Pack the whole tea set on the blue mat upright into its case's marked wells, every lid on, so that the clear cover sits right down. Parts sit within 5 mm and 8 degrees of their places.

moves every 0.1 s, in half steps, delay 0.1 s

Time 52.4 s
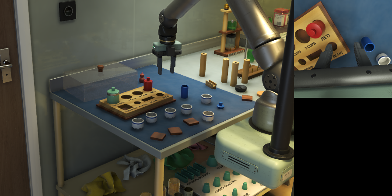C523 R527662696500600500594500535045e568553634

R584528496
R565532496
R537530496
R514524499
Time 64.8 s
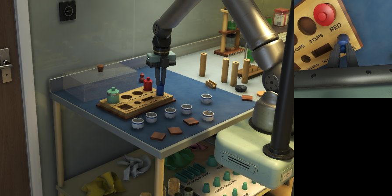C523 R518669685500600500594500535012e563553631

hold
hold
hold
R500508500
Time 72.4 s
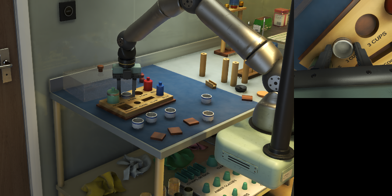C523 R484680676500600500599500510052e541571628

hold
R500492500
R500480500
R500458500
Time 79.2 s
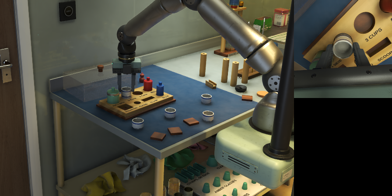C523 R484674676500600500599500510041e543568626

hold
hold
hold
hold
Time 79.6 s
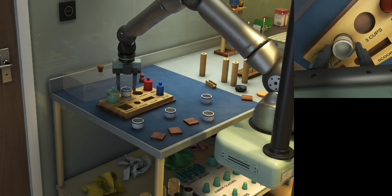C523 R484674676500600500599500510051e543568626

R500492500
R500478500
R504464498
R507454495
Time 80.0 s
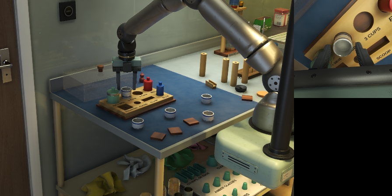C523 R484671676500600500599500510051e543567626

R526456483500498500500
R553466464498496499500
R573480450498494499506
R582492443500494500500
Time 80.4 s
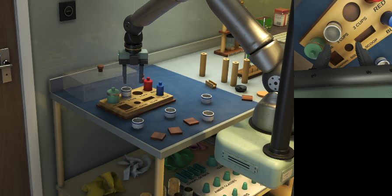C523 R492663670500600500599500513051e550558622

R585502441500494500500
R585510441500494500500
R584520443500492500500
R584526443499492497500
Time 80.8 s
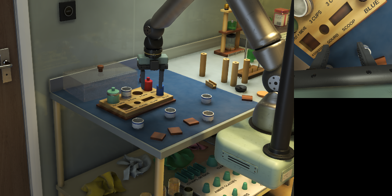C523 R511664657499600500598501517057e561545614

R573534450499494497500
R558544460498496499500
R538544474498496499500
R516534488
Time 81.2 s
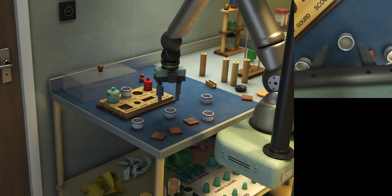C523 R526672646500600500598500522057e567541611

R504522498
R500508500500500500500
R500500500
hold
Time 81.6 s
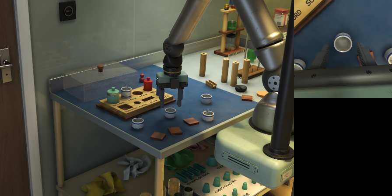C523 R527676645500600500597500523057e565542612

R500500500
R500508500
R500522500
R500528500
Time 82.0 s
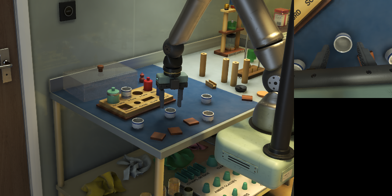C523 R527677645500600500597500523057e565543613

R500526500
R500518500
R500508500
R500502500
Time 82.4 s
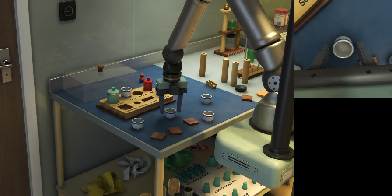C523 R527682645500600500597500523057e562546615

R500500500500500500480
hold
hold
hold
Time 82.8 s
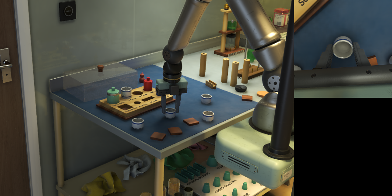C523 R527682645500600500597500523042e561546615

R500498500
R497484501
R492468507
R469454521
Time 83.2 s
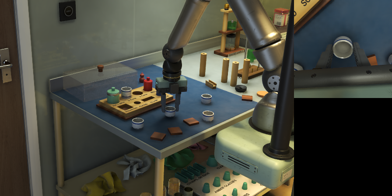C523 R526680645500600500597500523042e562545615

R447446536
R431448547
R421456556
R416464557
